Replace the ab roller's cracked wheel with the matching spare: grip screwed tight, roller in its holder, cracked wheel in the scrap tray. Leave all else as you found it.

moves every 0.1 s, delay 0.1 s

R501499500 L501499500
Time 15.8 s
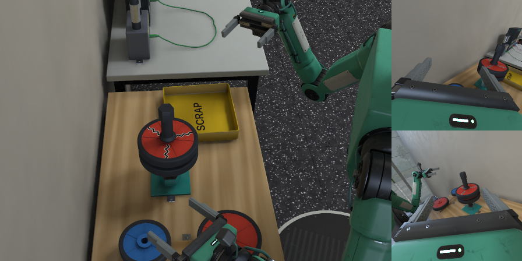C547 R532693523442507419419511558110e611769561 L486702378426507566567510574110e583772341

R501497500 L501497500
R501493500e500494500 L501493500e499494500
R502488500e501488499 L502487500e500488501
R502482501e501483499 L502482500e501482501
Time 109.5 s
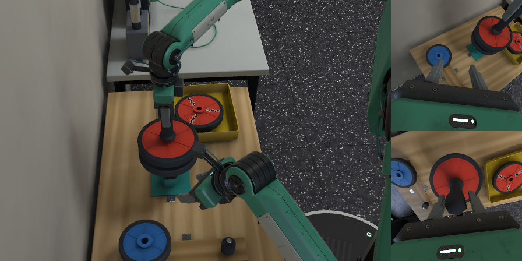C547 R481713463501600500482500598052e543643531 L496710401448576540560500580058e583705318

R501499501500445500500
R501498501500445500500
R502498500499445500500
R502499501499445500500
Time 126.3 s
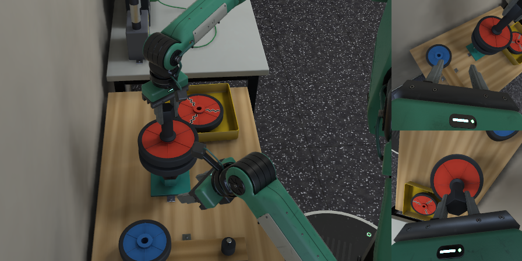C547 R481713463500600500416500446035e544645531 L496710401448576540560500580058e583706318

R502499502501556500500
R502499502502556500500
R502499502502557499500
R502499502501556499500
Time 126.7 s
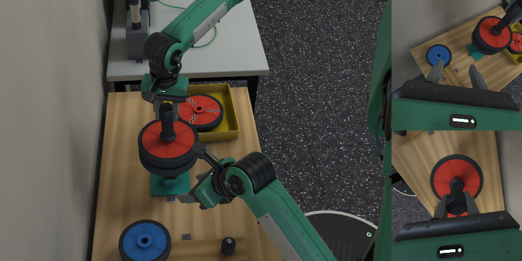C547 R480713463500600499406500534035e544644531 L496710401448576540560500580058e583705318

R503499502501556499500
R503499502502556499500
R503499501502556499500
R503499501501556499500
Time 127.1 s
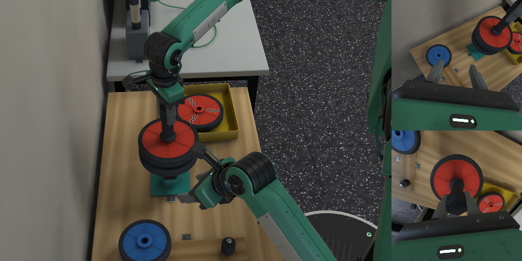C547 R480713463499600499462501592035e544643531 L496710402448576540560500580058e583705318

R503499501501556499500
R503499501501557498500
R503499501501556498500
R503499501500556498500e498495494
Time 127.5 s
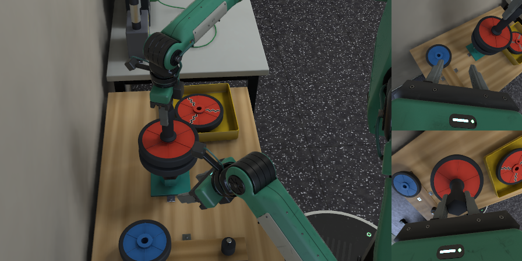C547 R480714463499600499542501591035e543642531 L496710402448576540560500580058e583705318

R503499501500550499500
R503499501500540499500
R503499500500528499500
R503499500500521499500
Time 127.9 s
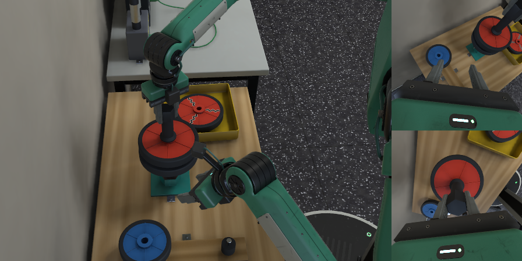C547 R480714463499600500588501547035e543640531 L496710401448575540560500580058e583706318

R503499501500514499500
hold
hold
hold
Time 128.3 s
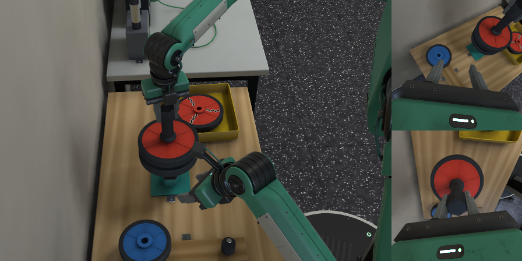C547 R480714463499600500594501535035e543640531 L496710401448576540560500580058e583706318

R502499500500504499530
hold
R503499501500503499500
R502499501
R501495501
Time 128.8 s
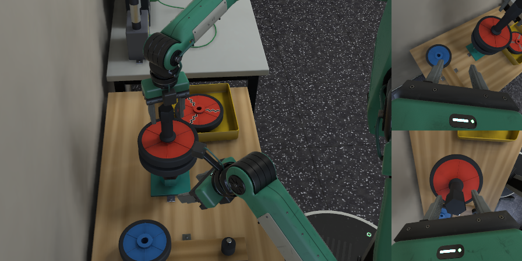C547 R481714463500600500595500533065e543640531 L496710401448575540560500580058e583706318

R501487500
R501474501
R502462501
R507461503500498503500
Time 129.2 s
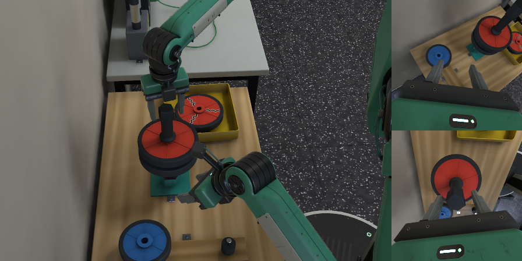C547 R481706463500600500595500532065e544635531 L496710401448576540560500580058e583706318

R515470505499495507500
R523482508498492510500
R528490510498490513500
R531495510498488514500
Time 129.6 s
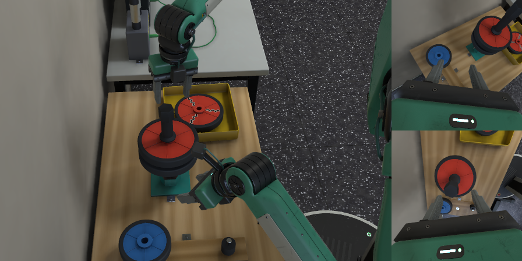C547 R487695465489599498591511540065e548627544 L496710401448575540560500580058e583706318

R532495510498488514500
R531496509498489513500
R529495508498489513500
R525496507499491511500
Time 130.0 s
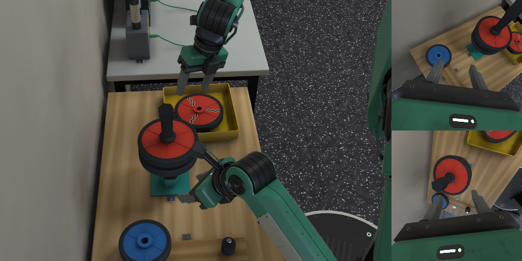C547 R500694469469595492579530554065e555623558 L496710402448575540560500580058e583706317

R519497505499493508500
R511498503499496505500
R505499502
hold
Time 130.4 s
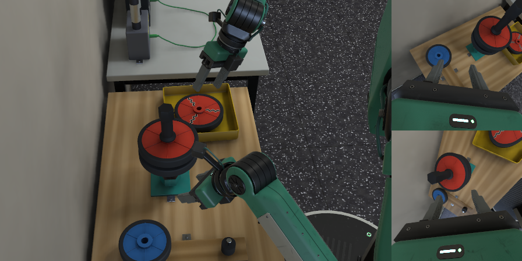C547 R506693471460591488570539560065e558623563 L496710402448575540560500580058e583706317

hold
hold
hold
hold
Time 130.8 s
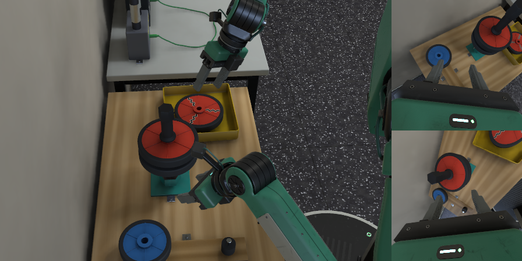C547 R506693471460591488570539560065e558623563 L496710401448576540560500580058e583706318

hold
hold
hold
hold
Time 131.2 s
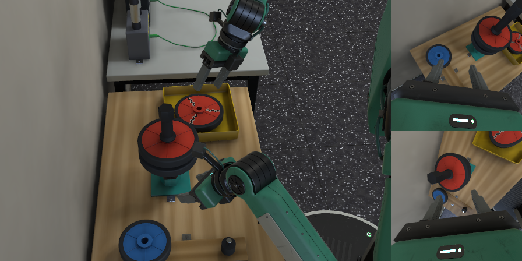C547 R506693471460591488570539560065e558623563 L496710402448576540560500580058e583706318

done
